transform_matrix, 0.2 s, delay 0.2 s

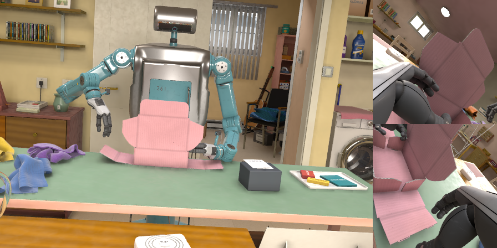R 411 -270 112, -7 2 -100, 83 55 -5, 60, tips 15 9 125, 21 84 125, 4 84 125. L 439 74 75, -2 -100 2, -98 1 -19, 47, tips 16 -17 121, 21 -79 125, 4 -79 125. Base. Camera 2008 -30 460, -98 6 -18, 5 100 8
right matrix: -0.547 0.834 -0.069 0.411 0.835 0.550 0.021 -0.270 0.056 -0.046 -0.997 0.112; gripper: 0.060; thumb: 0.015 0.009 0.125; index: 0.021 0.084 0.125; middle: 0.004 0.084 0.125
left matrix: -0.192 -0.981 -0.017 0.439 0.020 0.013 -1.000 0.074 0.981 -0.192 0.017 0.075; gripper: 0.047; thumb: 0.016 -0.017 0.121; index: 0.021 -0.079 0.125; middle: 0.004 -0.079 0.125
base: 0.000 0.000 0.000

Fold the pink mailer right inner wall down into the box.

right matrix: -0.204 0.974 -0.094 0.420 0.966 0.216 0.145 -0.310 0.162 -0.061 -0.985 0.069; gripper: 0.061; thumb: 0.015 0.009 0.124
left matrix: -0.173 -0.985 -0.021 0.436 0.009 0.019 -1.000 0.075 0.985 -0.173 0.006 0.064; gripper: 0.059; thumb: 0.005 -0.005 0.120; index: 0.021 -0.079 0.126; middle: 0.001 -0.077 0.125
